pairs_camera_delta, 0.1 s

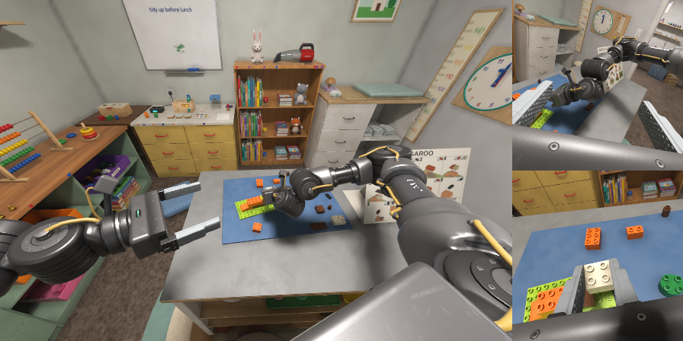R 58 83 738, -22 -9 97, 96 -17 20, 30. L -109 68 350, 85 -23 48, 52 49 -70, 110. Base. Camera 1409, 0 -77 -64

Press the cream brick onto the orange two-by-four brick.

R: position x=-40 y=+12 z=-10 rotation rx=+0.0 ry=-2.3 rz=-1.9 grip=-11 | L: position x=+0 y=+0 z=+0 | base forward=+0 left=+0 turn_left=+0.0
